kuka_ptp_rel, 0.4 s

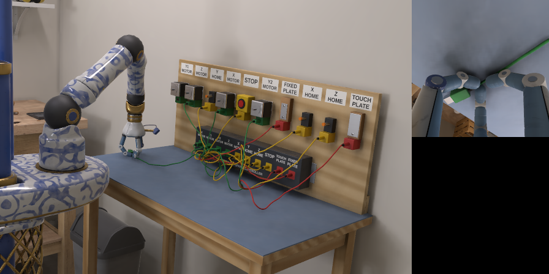R joints -7 50 32 94 -33 47 -145, 497 247 0, -1 0 -100, -95 -32 1, 8, tips 0 -10 133, 15 9 130, -8 5 133. Torso joints 577. Base. Camera -685 -1463 582, 66 72 -23, 74 -66 7

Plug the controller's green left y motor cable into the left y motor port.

PTP_REL {A1 0.05, A2 -0.06, A3 0.02, A4 0.07, A5 0.01, A6 -0.03, A7 -0.01}
GRIP(4.4)
SET_thumb({thumb_x 0.0, thumb_y 1.5, thumb_z -1.0})
SET_index({index_x -1.2, index_y -0.3, index_z -0.8})
SET_middle({middle_x 1.9, middle_y -1.5, middle_z -2.1})
